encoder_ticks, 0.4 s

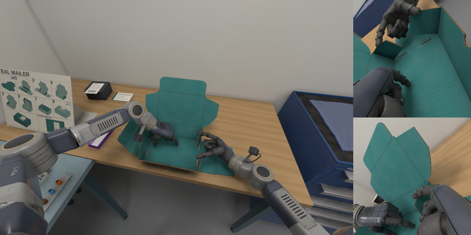R joints 95 38 -114 99 125 -25 -1, 462 -97 82, 13 99 -6, 99 -14 -10, 73, tips 16 -12 123, 23 107 123, 6 43 74, -10 40 66, -21 39 60. L joints 31 73 -93 72 105 -58 -57, 511 47 15, 1 0 -100, -3 100 0, 58, tips 13 3 124, 14 -97 124, 6 -44 73, -10 -41 65, -21 -40 58. Torso joints 582. Base. Camera 107 0 587, 72 0 -70, -1 -100 0
3126,2478,752,3174,3465,1758,2041,73,16,-12,123,23,107,123,6,43,74,-10,40,66,-21,39,60,2401,2878,995,2864,3238,1383,1405,58,13,3,124,14,-97,124,6,-44,73,-10,-41,65,-21,-40,58,582,0,0,2048

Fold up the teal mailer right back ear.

3104,2501,750,3162,3464,1776,2081,69,14,-12,123,-1,97,123,6,44,74,-10,40,66,-21,40,59,2400,2861,991,2846,3239,1384,1384,44,15,-1,125,15,-94,125,6,-44,72,-10,-41,65,-21,-40,58,580,0,0,2048
